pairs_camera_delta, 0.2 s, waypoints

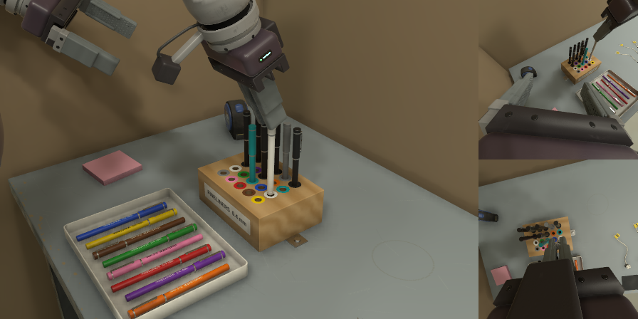R 39 -58 641, 36 66 66, 57 40 -72, 9. L -179 -169 738, 84 44 32, -9 68 -73, 94. Camera 1304, -2 -87 -50

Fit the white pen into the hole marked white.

R: position x=+0 y=+8 z=+5 rotation rx=+0.4 ry=+0.1 rz=-0.8 grip=-9 | L: position x=+0 y=+0 z=+1 rotation rx=+0.1 ry=+0.0 rz=+0.0
